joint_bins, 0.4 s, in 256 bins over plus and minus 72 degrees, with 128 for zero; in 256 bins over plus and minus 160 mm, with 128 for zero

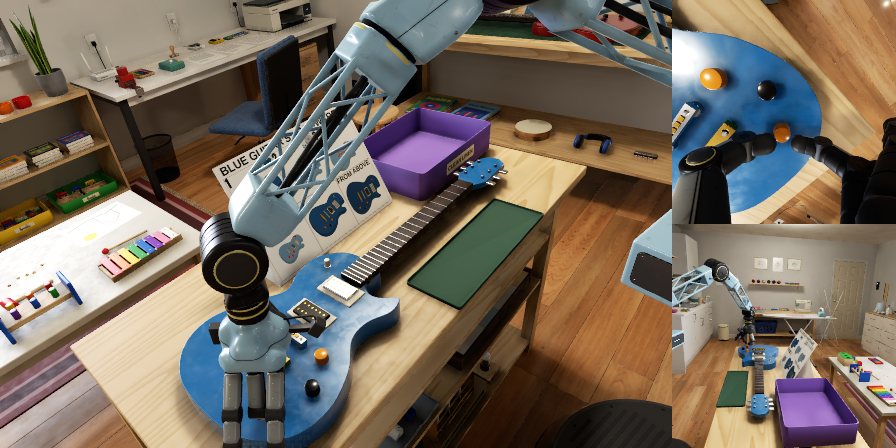R joints -48 56 19 81 -17 46 -69, 445 694 75, -4 5 -100, -77 63 6, 17, tips 0 -21 158, 30 124 157, 0 19 160, -30 124 157. Torso joints 564. Camera -12 812 698, 70 -43 -57, -59 -80 -12

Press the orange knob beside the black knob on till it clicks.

128 128 128 128 128 128 128 8 128 130 128 128 128 128 128 124 128 128 128 128 128
